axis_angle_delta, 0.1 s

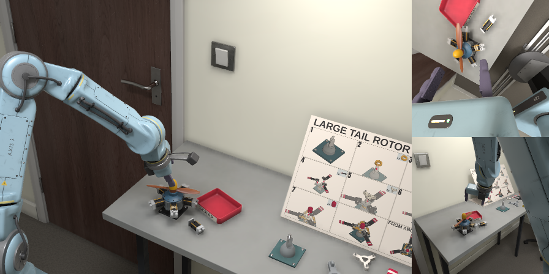R 503 -177 192, 36 -15 -92, -78 -58 -21, 72. Camera -461 -842 1092, 73 42 -54, 51 -86 2

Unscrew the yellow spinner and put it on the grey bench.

position: 0.6 0.5 -0.4; rotation: 0.99 0.12 0.09 1.0
